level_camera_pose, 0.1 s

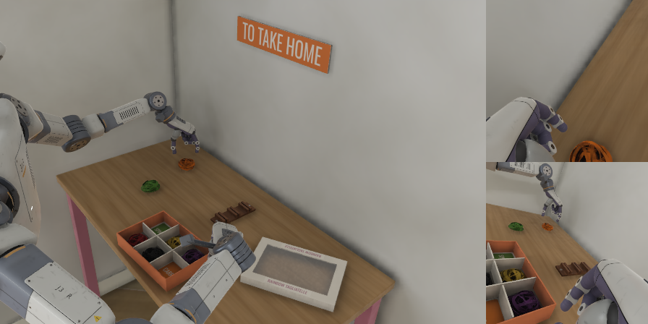R -54 777 858, -27 91 32, 9 -31 95, 5, tips 15 32 125, 15 62 125, 7 43 74, -10 40 66, -22 39 59. L -192 835 1483, 2 100 -8, -99 1 -15, 47, tips 15 -4 125, 15 -89 126, 6 -43 74, -10 -40 66, -21 -39 59. Base. Camera 905, 2 51 86, 100 -3 0
R486694464473591532509469595005t500500500i500500500m500500500r500500500l500500500 L452709621502600492401501485047t500500500i500500500m500500500r500500500l500500500 B500500500

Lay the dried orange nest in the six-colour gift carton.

Ri499500500 L452709621501600493401500483047i500501500l500500501
